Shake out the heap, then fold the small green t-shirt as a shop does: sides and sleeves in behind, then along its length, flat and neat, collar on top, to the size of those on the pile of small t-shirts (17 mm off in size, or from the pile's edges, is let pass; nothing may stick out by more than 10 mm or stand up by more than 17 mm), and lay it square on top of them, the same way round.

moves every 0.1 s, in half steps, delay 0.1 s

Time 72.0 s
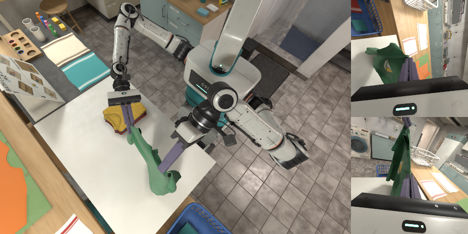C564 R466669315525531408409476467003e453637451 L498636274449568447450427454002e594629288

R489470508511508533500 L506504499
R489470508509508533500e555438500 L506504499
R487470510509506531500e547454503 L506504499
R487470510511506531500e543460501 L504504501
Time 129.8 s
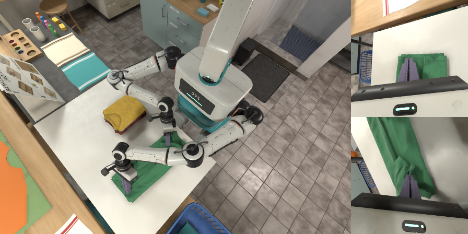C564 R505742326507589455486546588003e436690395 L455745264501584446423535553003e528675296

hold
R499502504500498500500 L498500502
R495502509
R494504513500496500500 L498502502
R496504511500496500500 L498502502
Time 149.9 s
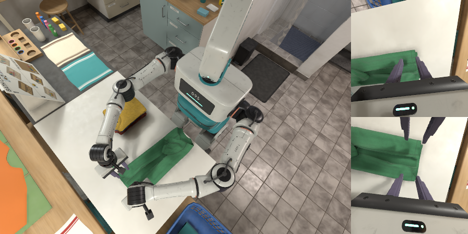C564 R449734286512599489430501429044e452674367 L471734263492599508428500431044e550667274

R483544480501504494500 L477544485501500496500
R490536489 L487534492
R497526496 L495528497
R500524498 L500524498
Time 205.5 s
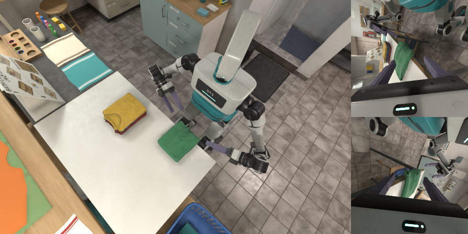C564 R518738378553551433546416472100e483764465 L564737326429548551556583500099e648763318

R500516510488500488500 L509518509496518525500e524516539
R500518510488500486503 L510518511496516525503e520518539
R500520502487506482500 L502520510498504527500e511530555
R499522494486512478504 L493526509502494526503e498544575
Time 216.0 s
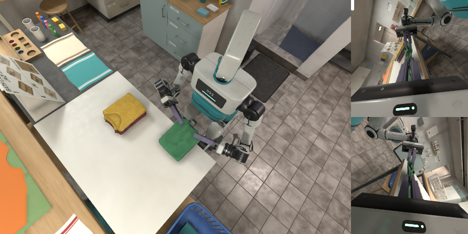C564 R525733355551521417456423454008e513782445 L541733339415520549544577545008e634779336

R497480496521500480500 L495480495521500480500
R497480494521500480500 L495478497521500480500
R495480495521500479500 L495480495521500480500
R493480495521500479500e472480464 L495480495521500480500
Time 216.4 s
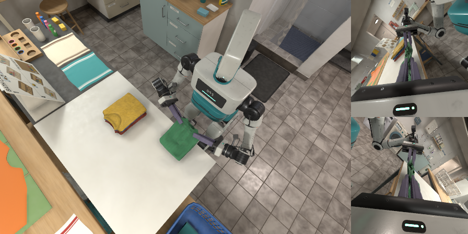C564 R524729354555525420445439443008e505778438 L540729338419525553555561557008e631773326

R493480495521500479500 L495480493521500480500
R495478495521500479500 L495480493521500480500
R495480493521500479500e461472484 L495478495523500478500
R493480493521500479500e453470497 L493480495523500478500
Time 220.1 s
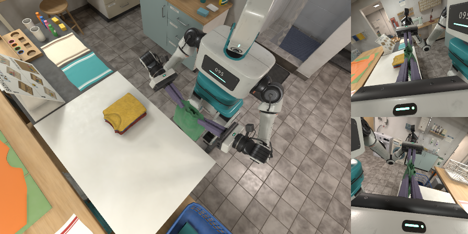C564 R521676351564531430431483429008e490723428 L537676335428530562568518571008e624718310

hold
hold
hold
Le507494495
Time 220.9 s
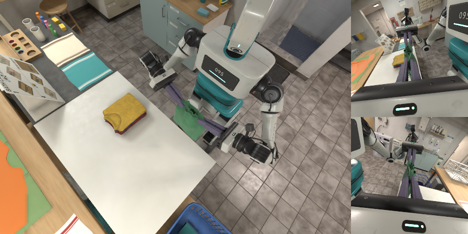C564 R521676351564531430431482429008e490723428 L537675335428531562568518571008e631713307

Le555450479
L500498500e554446481
Le546444485
Le539450488
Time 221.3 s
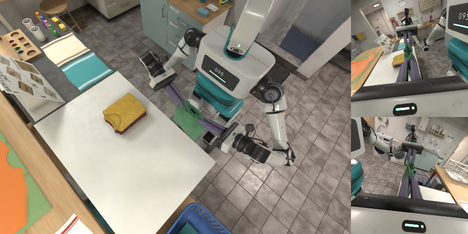C564 R521676351564531430431483429008e490723428 L538675336428530562568517571008e644702303

hold
hold
hold
L500500500e502496500
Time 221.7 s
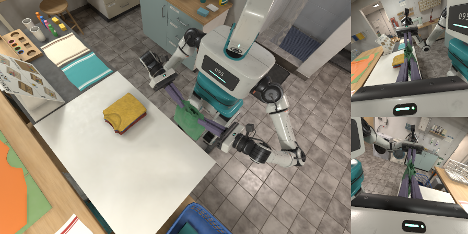C564 R521676351564531430431483429008e490723428 L538675335428530562568517571008e649696301

Re478490526 Le502494498
Re454478554
Re445470565
Re447464565
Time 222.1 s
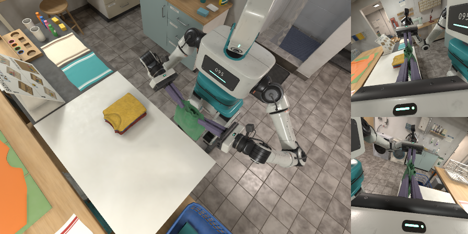C564 R521676351564531430431483429008e485721433 L538675335428530562568517571008e649696301

Re451458562
R500498500e455454560
Re460450557
Re464446552
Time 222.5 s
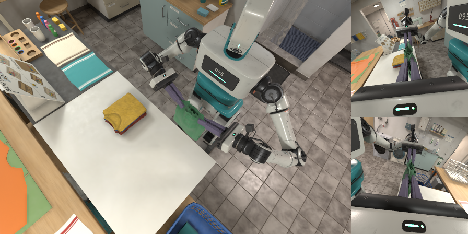C564 R521675351564531430431483429008e474712447 L538675335428530562568517571008e649696301

Re467444548
R500500502e472444543
Re479450536
R500500500
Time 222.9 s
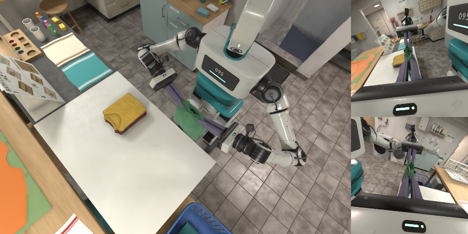C564 R521675351564531430431483429008e466699458 L538675335428530562568517571008e649696301

hold
hold
hold
hold
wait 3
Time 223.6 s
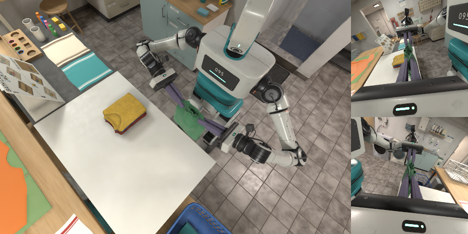C564 R521675351564531430431483429008e465696460 L538675335428530562568517571008e649695301

B500500497
B500500491
B500500484
B500500476
R498500502 B500500469
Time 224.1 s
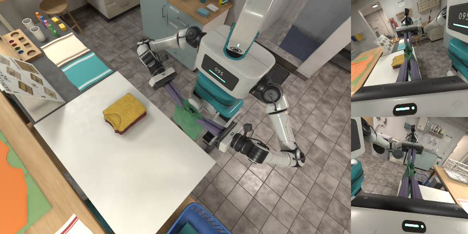C564 R520675353562531428430483431008e466696463 L535675337429530564570517569008e646695299

B500500462
L498500500 B500500455
B500500449
L500500502500502500500 B500500444
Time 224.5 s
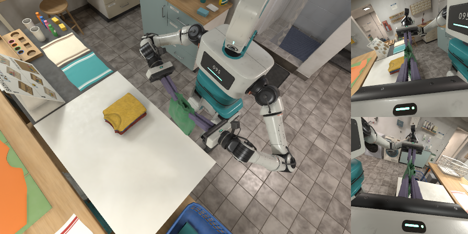C564 R513675361554531422422483440008e472696477 L526675343437530572578517561008e632695293

L500500502 B500500439
B500500433
B500500429
B500500426
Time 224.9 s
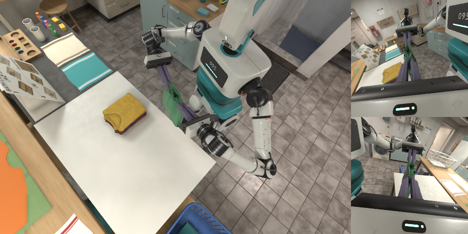C564 R503676376538531413412483455008e485696497 L514676356453530583588517544008e607696287

B500500423
B500500421
B500500419
B500500418
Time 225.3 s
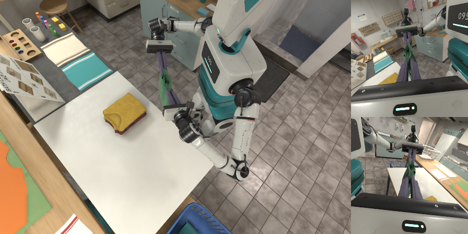C564 R496676397517531406404483477008e507696519 L501676375473530592596517522008e576696286

R500500502 B500500418
B500500418
R500500500 B500500419
B500500421
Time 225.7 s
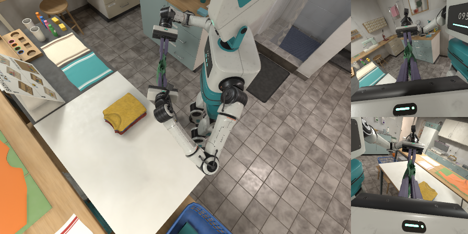C564 R494676421493531405402483502008e535696536 L493676398497530595599517497008e543696293

B500500424
B500500427
B500500430
B500500435
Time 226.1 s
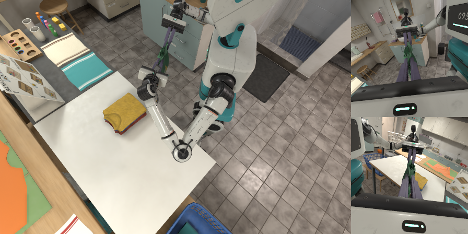C564 R497676443470531410405483525008e564696545 L491676421520530593595517474008e515696307

B500500440
B500500445
B500500451
B500500457
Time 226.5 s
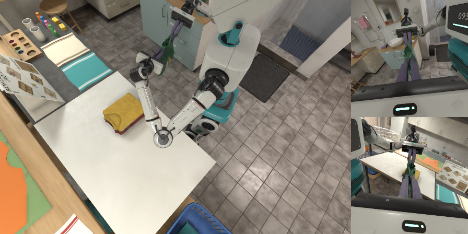C564 R504676459454531417411483543008e589696547 L494676439537530588589517457008e496696322

R500500498 B500500463
B500500470
B500500478
L500500498 B500500486
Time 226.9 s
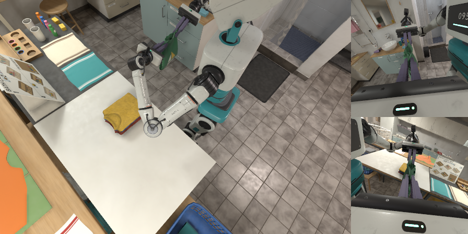C564 R509676469445531423417483553008e604696546 L497676450547530583583517447008e485696334

R498500498 B500500493
L498498498 B504500498
B514500500
B527500500
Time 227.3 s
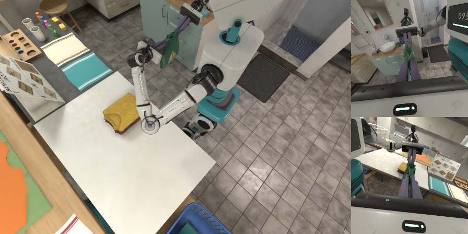C564 R510675471442531424418483555008e607696545 L497675452549530582582517445008e483696337

L496504503 B539500500
B549500500
L498500500500500500500 B557500500
B561500500
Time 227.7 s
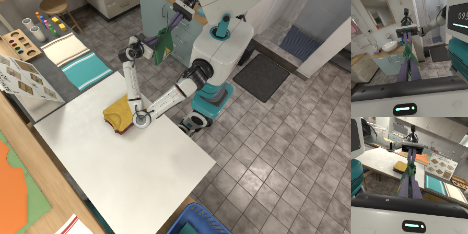C564 R497675480442531424418483555008e593696554 L484675461549530582582517445008e470696345

B561500500
B559500500
B554500500
L502500500 B545500500
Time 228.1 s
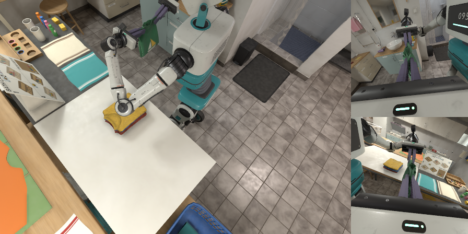C564 R474676495443531424418483555008e571696569 L461675476549530582582517445008e447695360

B534500500
B522500500
B510500500
B502500503
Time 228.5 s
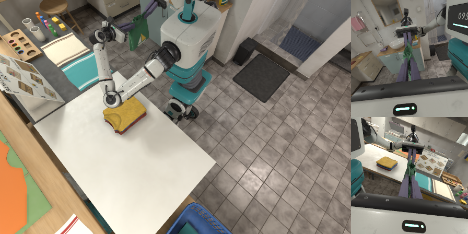C564 R460676504443531424418483555008e557696578 L448676485549530582582517445008e434696369

B500500510
B502500518
R498500500 B504500525
B505500532
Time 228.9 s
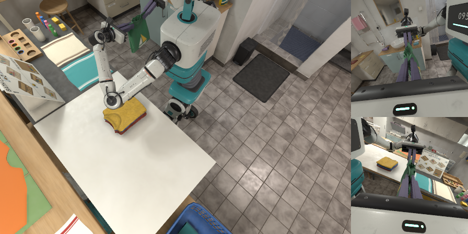C564 R459675502445531423417483552008e553696579 L447675483546530583583517447008e436695367

L500500498 B506500538
B507501545
R498500498 B508501551
B509500557
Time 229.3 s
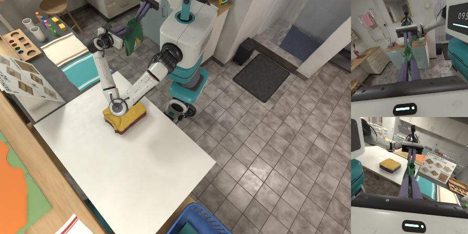C564 R451675494454531417411483543008e536696581 L441675473536530588589517457008e444695357

B509500562
B509501567
B510501571
L500500498 B511501575
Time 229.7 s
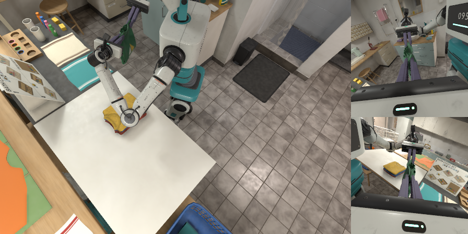C564 R441675478471531410405483525008e508696581 L435675457519530593595517475008e460696343

B511501577
R500500500500498500500 B512501579
L500500498500498500500 B512500581
B512500582
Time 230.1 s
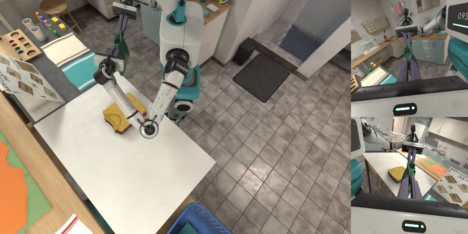C564 R433675457493531405402483501008e473696572 L432675434497530595599517498008e483696330

B512501582
B512501582
L500500500 B511501581
B511501579
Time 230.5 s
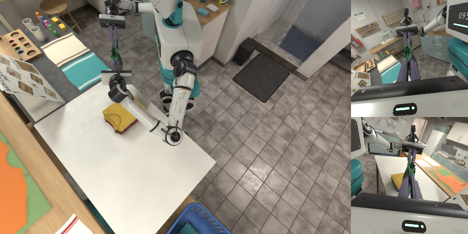C564 R430675433518531407404483476008e440697554 L435676411472530591596517524008e511695322

B511501576
B511501573
B510501569
B509501565
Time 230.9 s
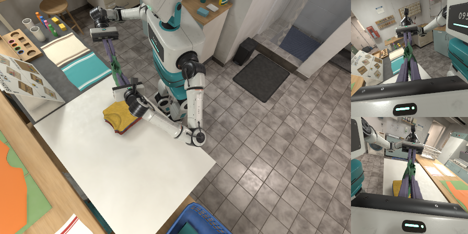C564 R433676410539531413413483454008e414696531 L443675390451530582587517546008e538695322

B509500560
B508500554
B507500548
R500500502 L500500502 B506500542
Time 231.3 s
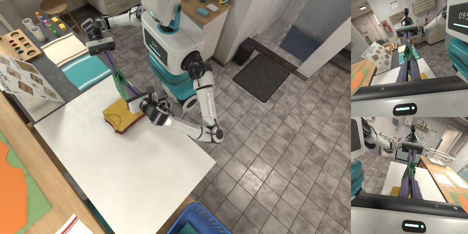C564 R439676393555531422423483439008e398696508 L453675375437530571577517561007e559695326

B505500536
B504500529
B503500521
B502500514
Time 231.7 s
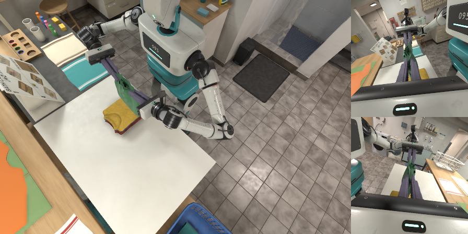C564 R444676384563531429430483431008e390697493 L460675368429530564570517569007e571695331

R498500502 L498500502500502500500 B501500507
hold
hold
hold
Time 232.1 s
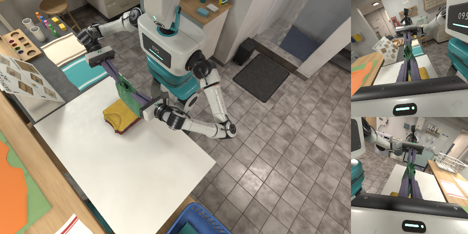C564 R445676382565531430432483429008e389696490 L461676366428530563569517571007e573696332

hold
L500500500
hold
R502502510502500498500 L502502510502500498500
R505506530505500495500 L506506527505500495500
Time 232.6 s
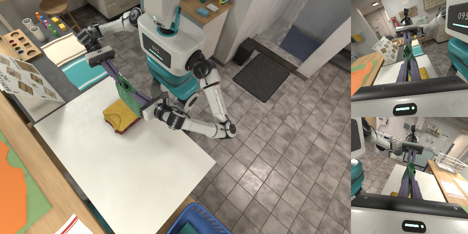C564 R445676382565531430432483429008e389697490 L461676366428530563569517571007e573696332

R507508547509500491500 L511508543509500493500
R510510551509500491500 L512510549509500491500
R509512545509500493500 L511512543509500491500
R508516537507500493500 L509514533507500493500
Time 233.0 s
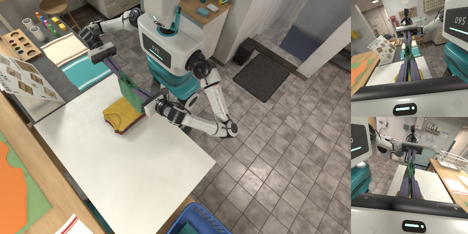C564 R446677390566531431431490429008e390696500 L463677374430531564570510571007e575695332

R509516531505498495500 L509516529505500495500
R509516529505498495500 L508518527504500497500
R508518527505500495500 L510518527503500495500
R508518527505500495500 L510516527505500495500
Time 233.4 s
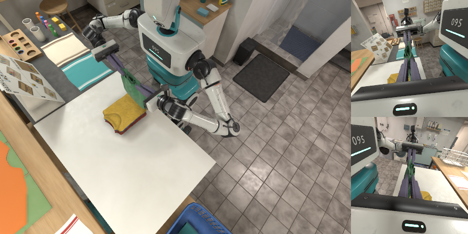C564 R448681398567531433430497428008e393694509 L465681381431531566570504572007e578695334

R506514523504498497500 L507514521
R502508512 L504508510502500498500
L500502502
hold
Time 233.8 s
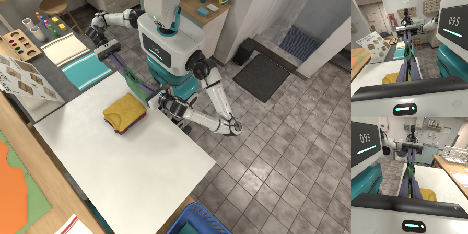C564 R449684402568531434430500428008e395692516 L467684386432531566570500572007e580695335

hold
hold
hold
R500500502
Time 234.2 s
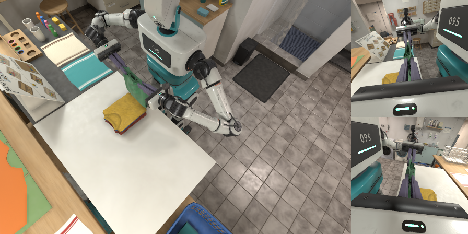C564 R449684402568531434430500428008e395693516 L467684386432531566570500572007e580695335

hold
hold
hold
hold
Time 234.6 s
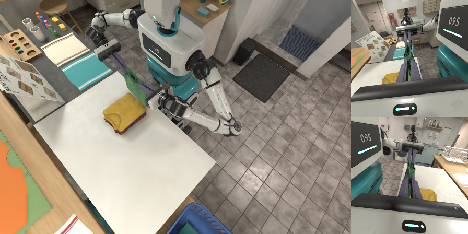C564 R449684403568531434430500428008e395692516 L467684386432531566570500572007e580695335

R500504500502500498500 L500504500
R500508500 L500508500502500498500
R500510500502500498500 L500510500504500497500
R500512502504500497500 L500512500
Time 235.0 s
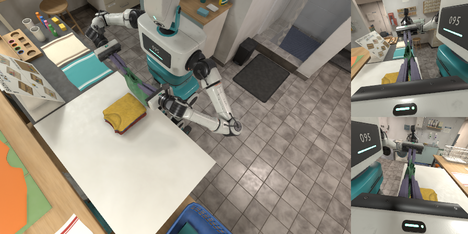C564 R449685403568531434430501428008e396693516 L467684386432531566570499572007e580695335

R500512502504500497500 L500512500502500498500
R498510500504500497500 L500510498502500498500
R493508493503500495500 L495508491503500495500
R488508486505500495500 L488508486507500493500
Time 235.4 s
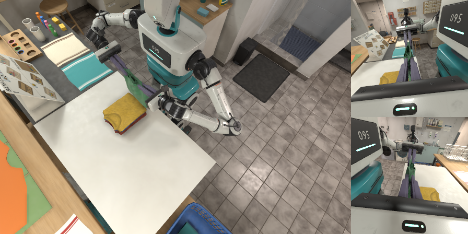C564 R449687403569531434430504429008e396693517 L466687386433531567570497571007e581696336

R485508484507500495500 L483508484507500493500
R483508484507500493500 L485508484505498493500
R485508484507500493500 L485506484505498495500
R485508484507500493500 L485508484507500495500
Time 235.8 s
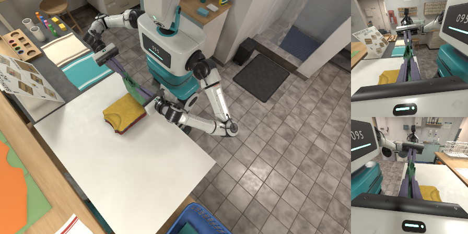C564 R446689399570531436431510429008e395696512 L463689382434531568569490571007e577698335

R483510484509500493500 L483510482509500491500
R481514483511500490500 L483512482510498488500
R481514483511500490500 L483514480511500490500
R483514480511500490500 L483516480511500490500
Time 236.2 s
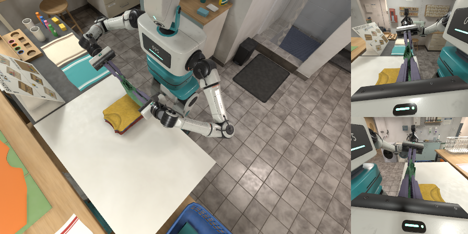C564 R443691396572530438432519430008e394699507 L460691379436531570568481570007e572700334

R483514480511500490500 L481516481510500488500
R481516483513500490500 L481514481510498488500
R481516483511502490500 L483516482509498491500
R483518482511502492500 L483518482509498491500
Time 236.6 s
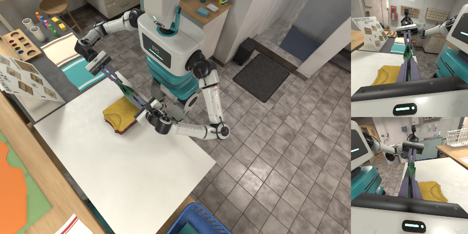C564 R439694391575530441434530432008e393701502 L456694375439530573567470568007e567702333

R483518482511500492500 L483518482508500489500
R483518482511500492500 L483518482508500489500
R483518482511500492500 L483518482508500489500
R485516484511500492500 L485516482509500491500
